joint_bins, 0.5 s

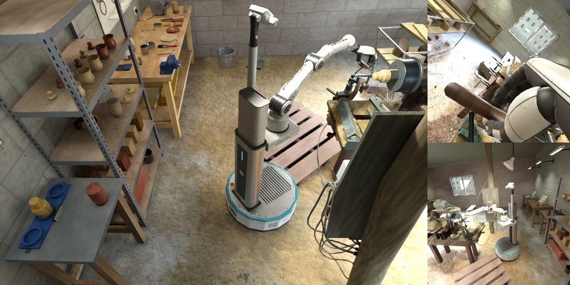R joints -9 55 42 -63 53 44, 966 18 273, 26 -24 -94, 85 -42 33, 26, tips 21 38 177, 30 86 178, 6 85 177, -18 81 172, -39 84 155. Torso joints 574. Base. Camera -969 -939 1387, 34 60 -72, 84 -53 -5

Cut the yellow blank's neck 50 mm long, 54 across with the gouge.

128 128 128 128 128 128 21 128 128 128 128 128 128 128 128 128 128 128 128 128 128 128 128 128 128 128
